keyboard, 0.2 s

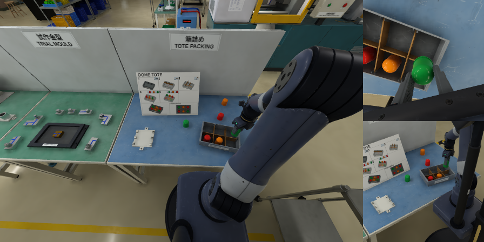R 323 593 369, 0 100 1, 92 0 39, 38. Base. Camera 713, 0 80 59, 100 0 0

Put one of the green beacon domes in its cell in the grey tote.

> a12 f3 s29 x9
